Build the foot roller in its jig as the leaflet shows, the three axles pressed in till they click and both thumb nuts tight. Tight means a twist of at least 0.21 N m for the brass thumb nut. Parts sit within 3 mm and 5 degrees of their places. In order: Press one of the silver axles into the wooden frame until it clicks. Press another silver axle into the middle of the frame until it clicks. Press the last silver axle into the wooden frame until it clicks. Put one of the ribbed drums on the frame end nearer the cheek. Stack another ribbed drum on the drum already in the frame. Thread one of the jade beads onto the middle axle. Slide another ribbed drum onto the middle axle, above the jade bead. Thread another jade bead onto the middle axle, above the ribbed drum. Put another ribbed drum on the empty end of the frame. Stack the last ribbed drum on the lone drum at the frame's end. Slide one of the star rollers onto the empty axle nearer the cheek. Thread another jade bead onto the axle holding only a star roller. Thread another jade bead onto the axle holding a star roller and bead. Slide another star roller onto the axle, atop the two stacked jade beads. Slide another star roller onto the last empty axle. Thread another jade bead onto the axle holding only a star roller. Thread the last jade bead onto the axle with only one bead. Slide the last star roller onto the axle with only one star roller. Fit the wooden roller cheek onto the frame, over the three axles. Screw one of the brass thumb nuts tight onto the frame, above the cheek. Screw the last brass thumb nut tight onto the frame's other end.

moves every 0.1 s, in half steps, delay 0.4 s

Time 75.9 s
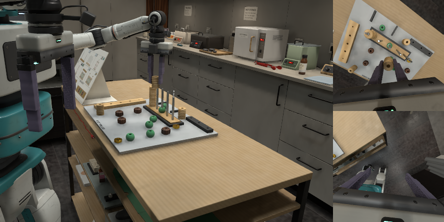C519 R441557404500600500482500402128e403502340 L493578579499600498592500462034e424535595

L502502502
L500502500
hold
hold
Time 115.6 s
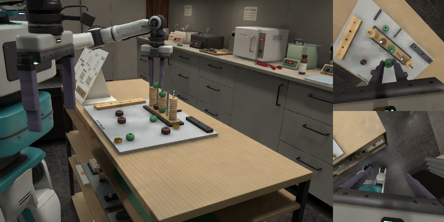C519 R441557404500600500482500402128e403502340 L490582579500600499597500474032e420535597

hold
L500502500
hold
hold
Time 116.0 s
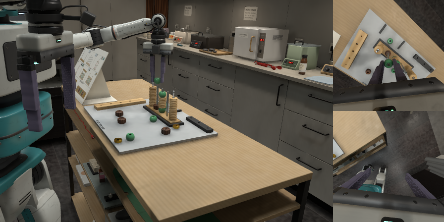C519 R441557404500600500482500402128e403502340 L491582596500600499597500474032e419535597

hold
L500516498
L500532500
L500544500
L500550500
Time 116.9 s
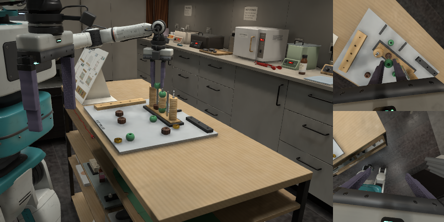C519 R441557404500600500482500402128e403502340 L491591596500600500597500474032e417535598

L500542500
L500522500500500500510
L500508500500500500509
hold
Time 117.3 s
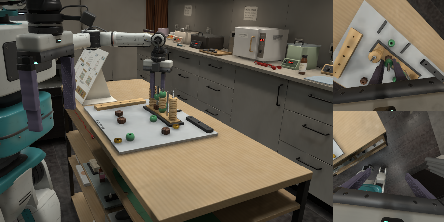C519 R441557404500600500482500402128e403502340 L491605596500600500597500474032e416536598

hold
hold
hold
hold
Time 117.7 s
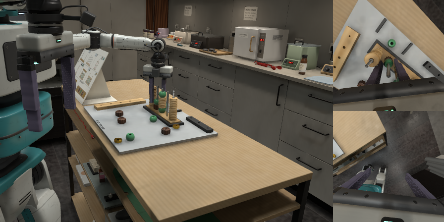C519 R441557404500600500482500402128e403502340 L491608596500600500597500474041e416536598

hold
L500474500
L500446500
L498420500
L500406498500500500503
L498406490500504500500
L497420476500508500500
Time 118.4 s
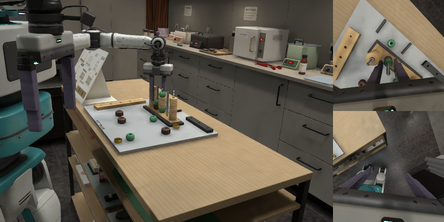C519 R441557404500600500482500402128e403502340 L491604596500600500597500474041e416536598

L495454456500520502500
L493492438500532502500
L494526432500536500500
L493546438500536500500
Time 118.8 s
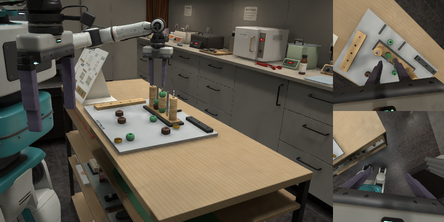C519 R441557404500600500482500402128e403502340 L491582594501600500596499471044e418535597

L492558444498536502500
L495562446498536500500
L494562444498536500500
L493560448500534500500
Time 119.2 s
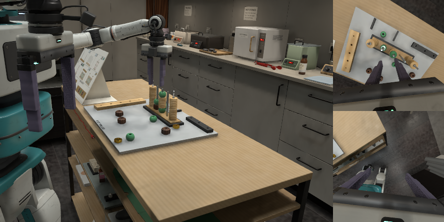C519 R441557404500600500482500402128e403502340 L490585580500600501585500448044e418535597

L495548458500528500500
L498534470498520500500
L499518484498510500500
L499508496
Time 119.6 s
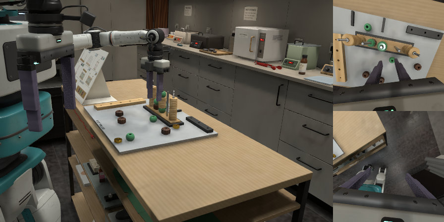C519 R441557404500600500482500402128e403502340 L488597570500600500571500429044e419536597

hold
hold
hold
L500522502
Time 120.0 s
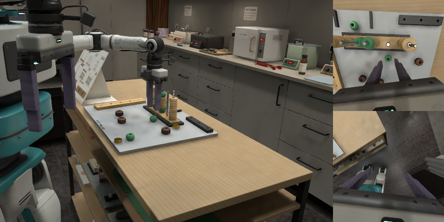C519 R441557404500600500482500402128e403502340 L488604564500600500561500421044e420538597

L500544502
L500554502
L500554502
L500540500
L500522498
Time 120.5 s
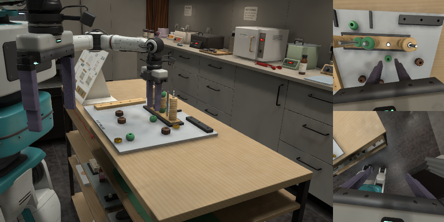C519 R441557404500600500482500402128e403502340 L488607565499600500561500421044e420538597

L500508500
hold
hold
L500500500500500498460
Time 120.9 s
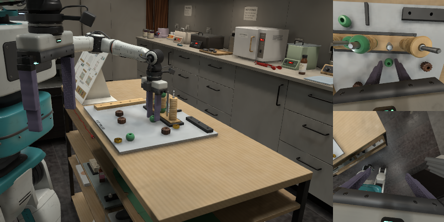C519 R441557404500600500482500402128e403502340 L488617565499600500561500421044e421540596

L500500500500500498460
L500500500500500500460
L500500498500500500462
hold
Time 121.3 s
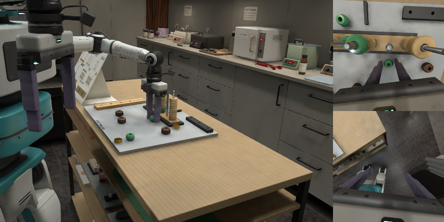C519 R441557404500600500482500402128e403502340 L488618565500600500561500421044e421540596

L500500500
hold
hold
hold
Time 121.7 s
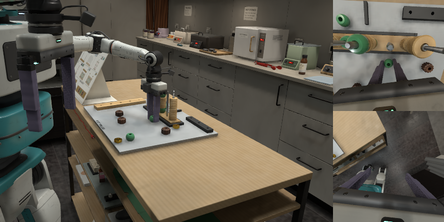C519 R441557404500600500482500402128e403502340 L488618565500600500561500421032e420540596

hold
L500476500
L500448502
L500424508500496502500
L501412516500490502500
L503414526500480500500
L503422534500470500500
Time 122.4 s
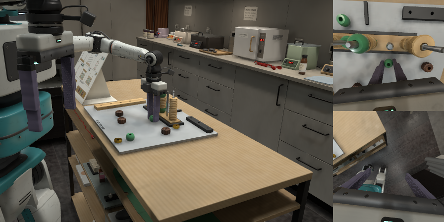C519 R441557404500600500482500402128e403502340 L488616565500600500561499421032e420539597

L505432542500464502500
L506440548500464502500
L507452554500464500500
L507464562502464500500
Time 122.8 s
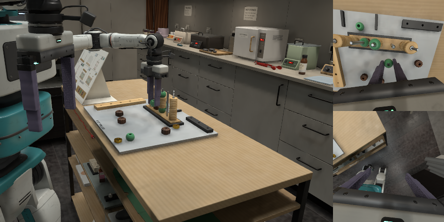C519 R441557404500600500482500402128e403502340 L488598568501600500568499426032e419537597

L507478570502464500500
L509490574502466500500
L507496562500472500500
L505500544502480500500
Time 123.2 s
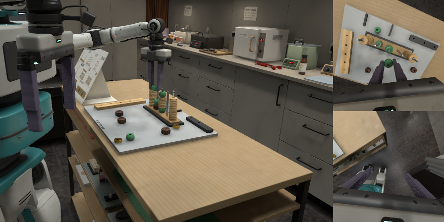C519 R441557404500600500482500402128e403502340 L489585579500600499585500447032e419536597

L503500524502490500500
L502502508
hold
hold
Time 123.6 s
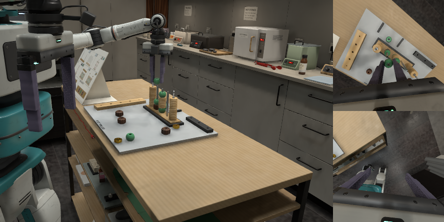C519 R441557404500600500482500402128e403502340 L491582594500600499596500472032e419535597

hold
L500516500
L500532500
L500538500
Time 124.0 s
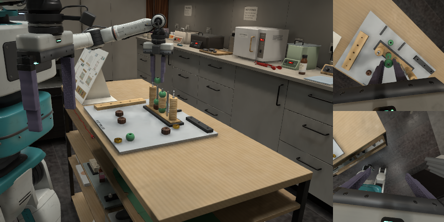C519 R441557404500600500482500402128e403502340 L491582596500600500597500474032e419535597

L500538498
L500542498
L500542500
L500540500
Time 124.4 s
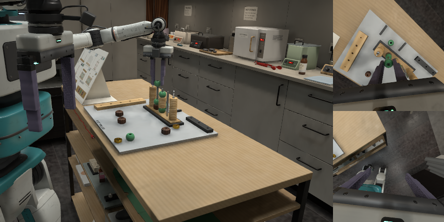C519 R441557404500600500482500402128e403502340 L491587596500600500597500474032e418535597

L500538500
L500528500
L500518500500500500510
L500508500500500500509
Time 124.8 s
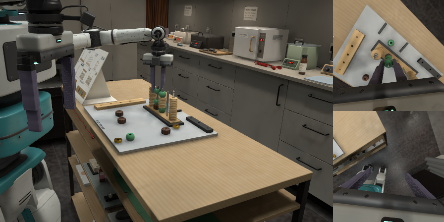C519 R441557404500600500482500402128e403502340 L491597596500600500597500474032e417536598

hold
hold
hold
hold
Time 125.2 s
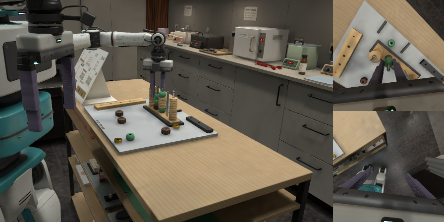C519 R441557404500600500482500402128e403502340 L491601596500600500597500474034e416536598

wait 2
L500476500
L500448500
L495424497
L484418493500500500505
L456450485
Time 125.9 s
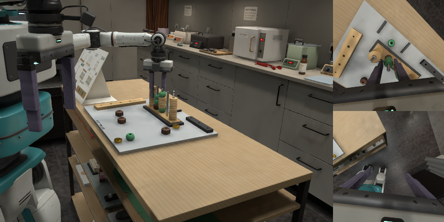C519 R441557404500600500482500402128e403502340 L491601596500600500597500474041e416536598

L429496472
L414528469e411470515
L413542467e409468507
L415548465e412466500
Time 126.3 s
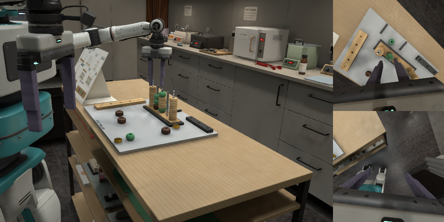C519 R441557404500600500482500402128e403502340 L489585595501600500597499474041e416535598

L413550465e419468495
L415548467e425474491
L420546468e430474488
L435536475e448482488
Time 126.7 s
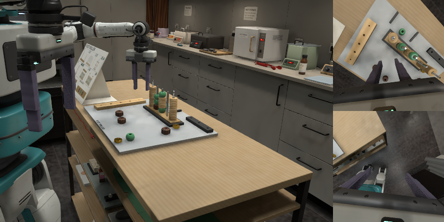C519 R441557404500600500482500402128e403502340 L471591588501600501597500474046e399528600

L454526483
L476514491
L493506497
L500502500
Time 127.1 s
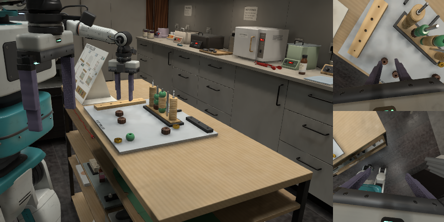C519 R441557404500600500482500402128e403502340 L452602581500600500597500474046e379521598

hold
hold
L500522502
L500544502
